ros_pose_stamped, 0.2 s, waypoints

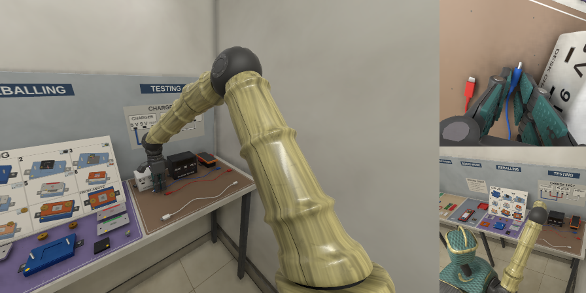R 830 -186 18, 0 0 -100, 100 3 0, 16. Base. Camera 126 -53 475, 77 -53 -36, -57 -82 0
pose: {position: {x: 0.8302, y: -0.1865, z: 0.0180}, orientation: {x: 0.697, y: 0.717, z: 0.001, w: 0.001}}
gripper: {position: 0.0160}
base: {forward: 0.0000, left: 0.0000, turn_left: 0.000}

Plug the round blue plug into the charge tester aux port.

pose: {position: {x: 0.8297, y: -0.1875, z: 0.0147}, orientation: {x: 0.697, y: 0.717, z: 0.001, w: 0.001}}
gripper: {position: 0.0000}
base: {forward: 0.0003, left: 0.0000, turn_left: 0.000}
